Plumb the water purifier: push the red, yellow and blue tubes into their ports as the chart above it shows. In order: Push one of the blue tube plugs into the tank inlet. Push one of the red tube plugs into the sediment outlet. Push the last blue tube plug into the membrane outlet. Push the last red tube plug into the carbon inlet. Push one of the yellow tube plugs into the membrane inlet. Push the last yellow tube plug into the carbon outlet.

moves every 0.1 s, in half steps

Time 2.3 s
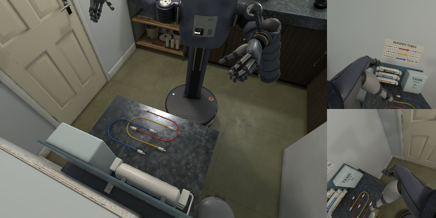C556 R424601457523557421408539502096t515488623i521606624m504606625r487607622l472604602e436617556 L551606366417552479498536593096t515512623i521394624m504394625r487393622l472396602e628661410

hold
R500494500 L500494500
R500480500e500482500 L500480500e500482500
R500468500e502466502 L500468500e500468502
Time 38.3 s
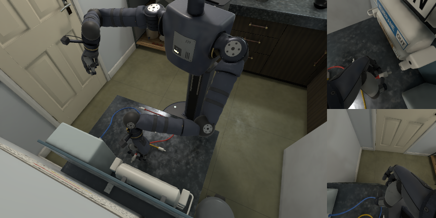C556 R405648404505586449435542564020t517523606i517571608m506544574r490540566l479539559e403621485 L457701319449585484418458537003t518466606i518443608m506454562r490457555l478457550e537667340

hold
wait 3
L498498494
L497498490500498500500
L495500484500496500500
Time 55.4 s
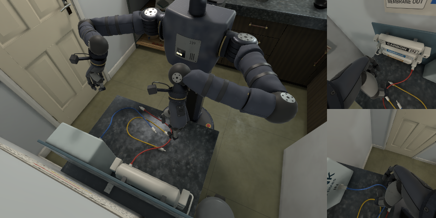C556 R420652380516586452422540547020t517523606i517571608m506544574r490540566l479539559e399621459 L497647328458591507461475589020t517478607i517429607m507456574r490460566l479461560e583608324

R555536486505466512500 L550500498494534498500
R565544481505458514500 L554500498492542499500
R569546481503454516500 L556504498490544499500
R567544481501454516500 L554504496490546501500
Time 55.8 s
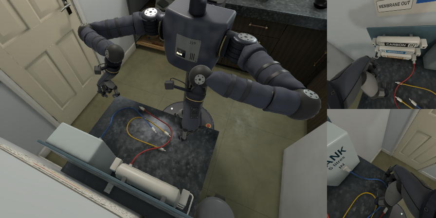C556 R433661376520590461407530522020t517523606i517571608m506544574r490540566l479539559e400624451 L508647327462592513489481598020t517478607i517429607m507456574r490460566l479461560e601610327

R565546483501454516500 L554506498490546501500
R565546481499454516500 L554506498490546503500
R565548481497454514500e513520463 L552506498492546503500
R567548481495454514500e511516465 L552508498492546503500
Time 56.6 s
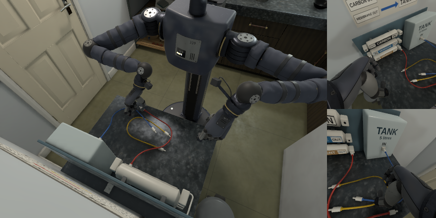C556 R463683367521593471411506455020t517523606i517571608m506544574r490540566l479539559e406635434 L532651327471592525556495583020t517478607i517429607m507456574r490460566l479461560e639617350

R559562482493468509500 L552508496494546506500
R547558483492478505500 L552510496495546508500
R533552486496488502500 L554510498495546508500
R521544490 L554510500495546508500
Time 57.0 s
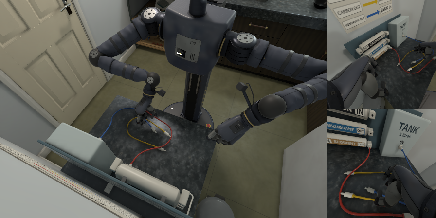C556 R473696363522593471421500439020t517523606i517571608m506544574r490540566l479539559e411644428 L544652326475592531581502559020t517478607i517429607m507456574r490460566l479461560e647617361

R514532495 L550508500496540506500
R508520497 L544508499498534506500
R502512498 L538506499498526506500
R500506498 L530506500498518504500
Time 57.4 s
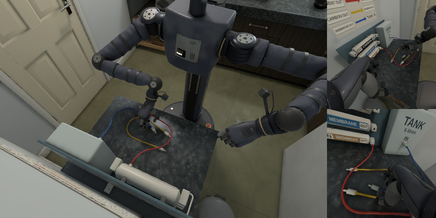C556 R476702362522593471421500439020t517523606i517571608m506544574r490540566l479539559e413647427 L554654326478591535593508537020t517478607i517429607m507456574r490460566l479461560e649617365

R500502500 L524504500500510500500
L518504501500506500500
L512502499
L506502500
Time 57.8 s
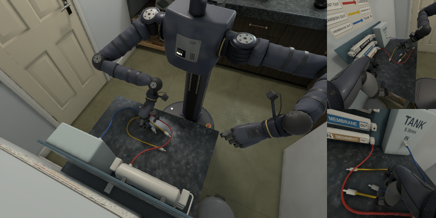C556 R476702362522593471421500439020t517523606i517571608m506544574r490540566l479539559e413648427 L558655326479591536594509532020t517478607i517429607m507456574r490460566l479461560e650617367

hold
hold
hold
R500508500498500498500t500503499i500497499
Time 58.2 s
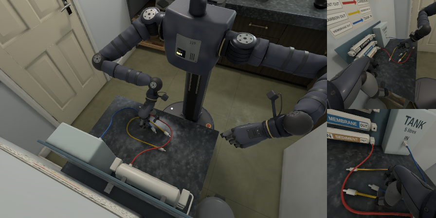C556 R476702362522593471421500439020t517523606i517571608m506544574r490540566l479539559e413648427 L559655326480591536594509532020t517478607i517429607m507456574r490460566l479461560e650617367

R502518498t501513496i502488495m500500498r500500498l500501499
R502528498498500498500t500503499i500497499m500500499r501500500l500501500
R502532496t501513496i502488495m500500498r500500498l500501499
R504532496498500500500t500496502i499504503m500500501r500500501l500500501e506512500
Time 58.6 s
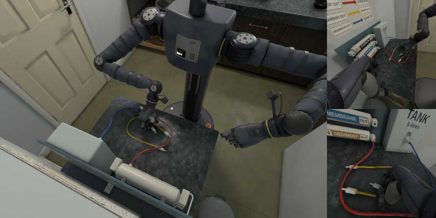C556 R476708361523592470420500439005t517533604i518561604m506544573r490540565l478539559e414651428 L559655326480591536594509532020t517478607i517429607m507456574r490460566l479461560e650617367

R504528496t501502500i501495500m499500500r499500500l501500500e506510498
R502520498t500493503i499507504m500500502r500500501l501500501e504508500
R502516500m500500501r500500501
R502510498
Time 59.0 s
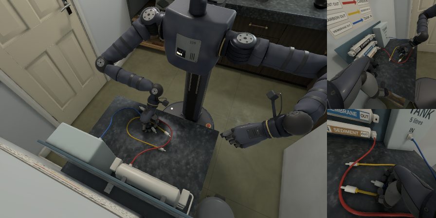C556 R477713361523592469421500439012t518528606i518566608m506544574r490540566l479539559e416653428 L559655326480591536594509532020t517478607i517429607m507456574r490460566l479461560e650617367

hold
R500504500
R500504500500500500500t500498501
hold
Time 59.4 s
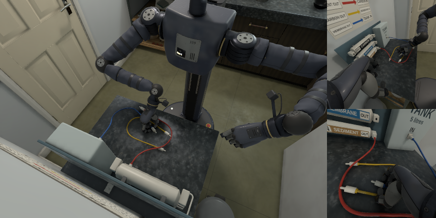C556 R477713360524592469421500439013t517528606i518567608m506544574r490540566l479539560e416653428 L559655326480591536594509531020t517478607i517429607m507456574r490460566l479461560e650617367

hold
Rt500504501i500495500
hold
Ri500495500
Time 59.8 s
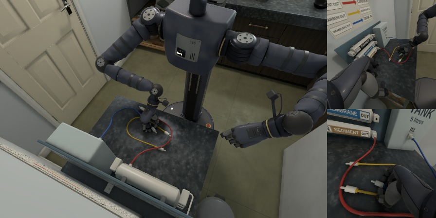C556 R477713361524592469421500439009t518530607i518563608m506544574r490540566l479539560e416653428 L559655326480591536594509532020t517478607i517429607m507456574r490460566l479461560e650617367

Rt500503500i501495500
Ri501495500
Rt500503500i501495500
Rt500503500i501495500
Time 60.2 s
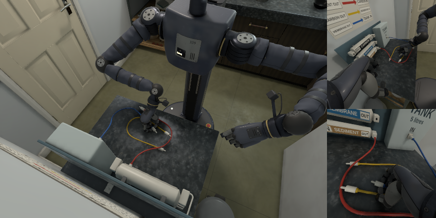C556 R477713361524592469421500439005t518531607i519559609m506544574r490540566l479539560e416653428 L559655326480591536594509532020t517478607i517429607m507456574r490460566l479461560e650617367

Rt500505498i500495497
Rt502517491i503484489m500500497r500500497l500500498
Rt504528482i506475480
Rt504530479i507474478m500500497r500500497l500500497
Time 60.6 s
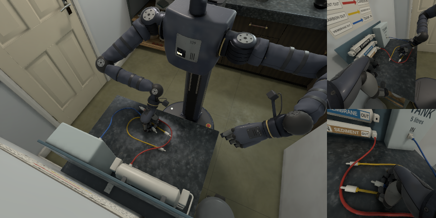C556 R477713361524592469421500439002t518533606i519556607m506544572r490540564l479540558e416653428 L559655326480591536594509532020t517478607i517429607m507456574r490460566l479461560e650617367

Rm500500497r500500497
Ri507473478m500500497r500500497l501500498
Rm500500497r500500497l501501498
Rt504529479i507472477m500500497r500500497l501501498
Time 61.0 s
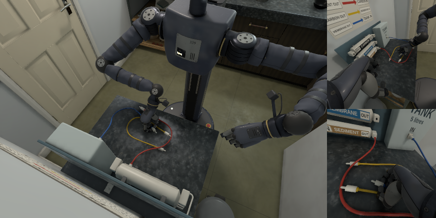C556 R477713361524592469421500439001t518535606i518557608m506544568r490540561l479540555e416653428 L559655326480591536594509532020t517478607i517429607m507456574r490460566l479461560e650617367

R498498498
R496492498m500500497r500501497l500500498
R494480498
R496468496m500500497l500500498
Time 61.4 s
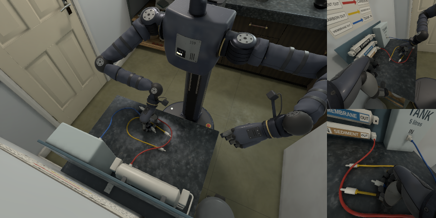C556 R476710360523592469421500439001t518535606i518557608m507544565r490541558l479540553e415652428 L559655326480591536594509532020t517478607i517429607m507456574r490460566l479461560e650617367

R497456492502506498500e497478486
R495446484504514496500m500501498r499501499l500501499e500474478
R492442473506524494500e508480471
R487444465509536489500e515486465
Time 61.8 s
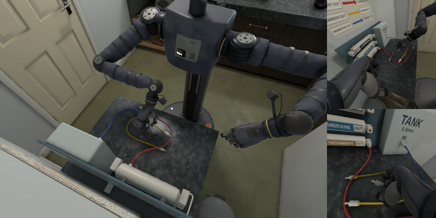C556 R475698356523592469413505451001t519535606i518557608m507545563r490542557l478541552e415648424 L559655326480591536594509532020t517478607i517429607m507456574r490460566l479461560e650617367

R487450461511544485500r500501499l500501499e519492462
R487458461509546483500e523496464
R485466461507546481500e524498468
R485470459505546482500
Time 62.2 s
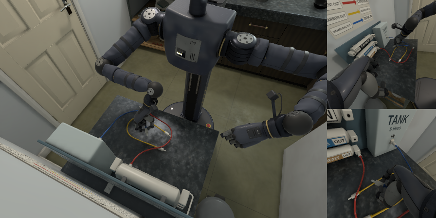C556 R471689347524591466403520485001t518535606i518557608m507545563r490542556l478542551e420646416 L559655326480591536594509532020t517478607i517429607m507456574r490460566l479461560e650617367

R483474455505546482500
R483476453503548482500
R482478449499546482500
R480482445497544482500
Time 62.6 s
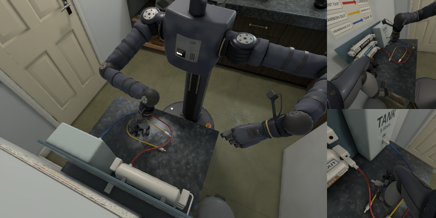C556 R467684335524588458408534519001t518535606i518557608m507545563r490542556l478542551e426647409 L559655326480591536594509532020t517478607i517429607m507456574r490460566l479461560e650617367

R476484442497540484500e526490472
R476488442497532488500e524486472
R478492445497520492500e522488476
R481500453498510496500e519490481
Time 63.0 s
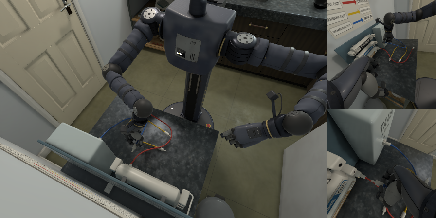C556 R462682323522585452417542537001t518535606i518557608m507545563r490542556l478542551e432645403 L559655326480591536594509532020t517478607i517429607m507456574r490460566l479461560e650617367

R483500463
R488502475
R493500486
R497500492
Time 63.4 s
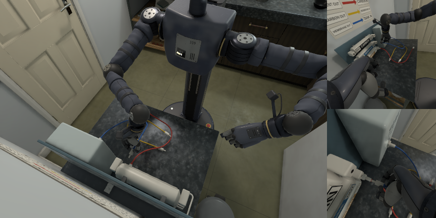C556 R460682318521585452417542537001t518535606i518557608m507545563r490542556l478542551e434644401 L559655326480591536594509532020t517478607i517429607m507456574r490460566l479461560e650617367

hold
hold
hold
R496500496
R493500488498500500500
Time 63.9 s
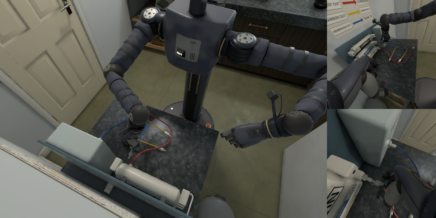C556 R459682317521585451417542537001t518535606i518557608m507545563r490542556l478542551e435644401 L559655326480591536594509532020t517478607i517429607m507456574r490460566l479461560e650617367

R493498484496502502500
R491498483494502502500
R491498481
R491498483496500502500
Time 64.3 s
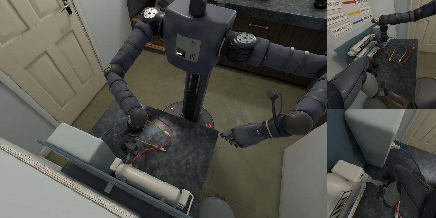C556 R457682313520584449417542537001t518535606i518557608m507545563r490542556l478542551e436643400 L559655326480591536594509532020t517478607i517429607m507456574r490460566l479461560e650617367

R493498484
R495500486
R495500488
R495500490
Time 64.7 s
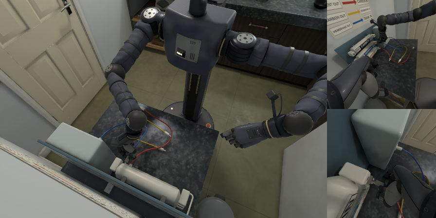C556 R456682310519583448417542536001t518535606i518557608m507545563r490542556l478542551e437642398 L559655326480591536594509532020t517478607i517429607m507456574r490460566l479461560e650617367

R495500490502504498500
R497498490502508498500
R495498490502508498500
R495500490502508500500 L500500498
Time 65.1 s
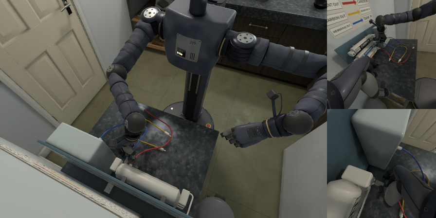C556 R455682308518584448419542541001t518535606i518558608m507545563r490542556l478542551e439641397 L559655326480591536594509531020t517478607i517429607m507456574r490460566l479461560e650617367

R495500492502504500500
hold
R496500496
hold
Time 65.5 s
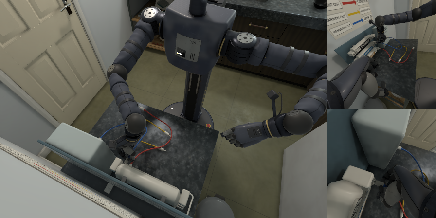C556 R455682308517584449420542542001t517535606i518558608m507545563r490542556l478542551e440641396 L559655326480591536594509532020t517478607i517429607m507456574r490460566l479461560e650617367

hold
hold
hold
hold
R495500490504506500500
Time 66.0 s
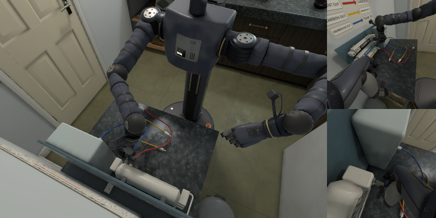C556 R455682308517584449420542542001t517535606i518558608m507545563r490542556l478542551e440641396 L559655326480591536594509532020t517478607i517429607m507456574r490460566l479461560e650617367

R495500486506512498500
R493498482506514498500e523478482
R492498479504514498500e522470478
R492500475504512498500e528472478
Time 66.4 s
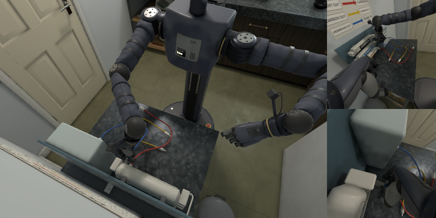C556 R455682307514586451425542551000t515537605i518559608m507545563r490542556l478542551e445637393 L559655327479591536594509531020t517478607i517429607m507456574r490460566l479461560e650617367

R490498473504510498500e529472480
R490498473502506500500e525476482
R492498477e519480485
R492498477
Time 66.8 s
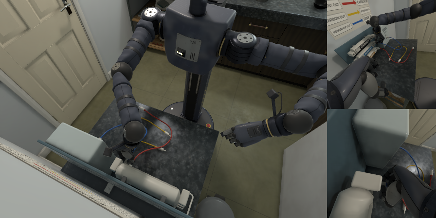C556 R455682305512587452428541556000t512539604i518561608m507545563r490542556l478542551e448634390 L559655327480591535595509531020t517478607i517429607m507456574r490460566l479461560e650617367

R492498475500500500500
R492498475
R492498479498498500500
R493500484496492502500t511524482i508467476r500501500
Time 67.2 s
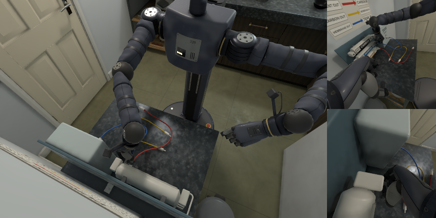C556 R454682304512587452428541556000t511540604i518562608m507545563r490542556l478542551e449633390 L559655327479591535594509531020t517478607i517429607m507456574r490460566l479461560e650617367

R493500490494486502500
R494502496492482503500
R494502498492482503500
R494502496496488502500
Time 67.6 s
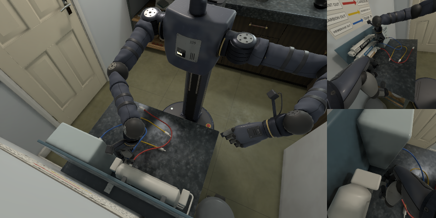C556 R454682305516585449421542545000t513539605i518561608m507545563r490543556l478542551e442635393 L559655326479591536594509532020t517478607i517429607m507456574r490460566l479461560e650617367

hold
hold
hold
R496502502496492502500
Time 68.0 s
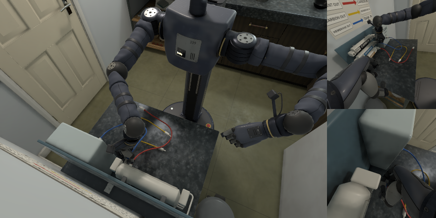C556 R454682305517584449420542543000t514539605i518561608m507545563r490543556l478542551e442635393 L559655326479591536594509532020t517478607i517429607m507456574r490460566l479461560e650617367

R497502508492484503500
R499502508
R499502508t506525479
R498500504
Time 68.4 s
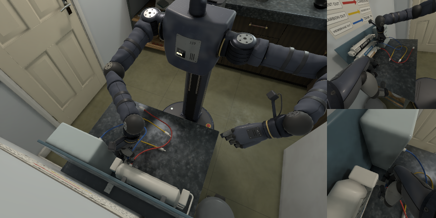C556 R454682306519583448417542536000t515538605i518560608m507545563r490543556l478542551e438637396 L559655326480591536594509532020t517478607i517429607m507456574r490460566l479461560e650617367

R498500500
hold
hold
hold
hold
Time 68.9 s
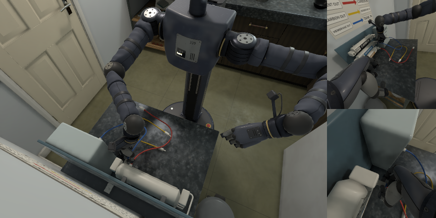C556 R454682306519583448417542537000t515538605i518561608m507545563r490543556l478542551e438637396 L559655326480591536594509532020t517478607i517429607m507456574r490460566l479461560e650617367

Rt503514491i504482491 L494508502502500496500
Rt500499500i500499500 L488520505503502490500
R498502502t500499500i500501500 L482536507505504482500
R500502502t500498500i500504500 L475548510508504473500
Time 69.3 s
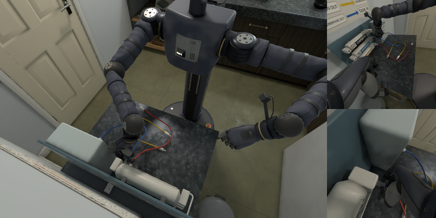C556 R454682306519583448417542537003t515535606i518561609m507545563r490543556l478542551e438637396 L556661327490592539595498530020t517478607i517429607m507456574r490460566l479461560e648617363

Rt500498499i499504499 L465562517507504465500
Rt500492500i499508499m500499503r500499502l500499501 L456572525507504457500
Rt501487501i499509499m500499506r500500504l501498505 L447566536500502452500
R498498502i499506500r500499505l500499503 L439552549494502452500e424508419
